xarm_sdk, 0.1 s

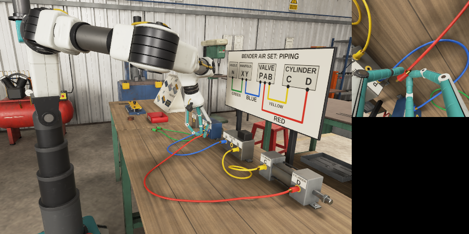R 551 -311 86, 28 3 -96, -17 98 -2, 7, tips 0 -21 198, 2 1 198, -5 1 200. Camera -57 -1014 419, 54 80 -27, 83 -56 0
arm.set_servo_cartesian([550.8, -310.7, 86.0, -179.0, 16.5, -169.8])
arm.set_gripper_position(32)
arm.move_thumb(0.0, -21.2, 198.1)
arm.move_index(2.2, 0.6, 198.5)
arm.move_middle(-5.5, 0.9, 199.9)

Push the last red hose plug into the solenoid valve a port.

arm.set_servo_cartesian([586.4, -365.0, 65.1, -179.8, 18.7, -179.3])
arm.set_gripper_position(89)
arm.move_thumb(0.0, -8.5, 194.6)
arm.move_index(-15.8, -9.3, 189.5)
arm.move_middle(17.0, -9.6, 188.9)
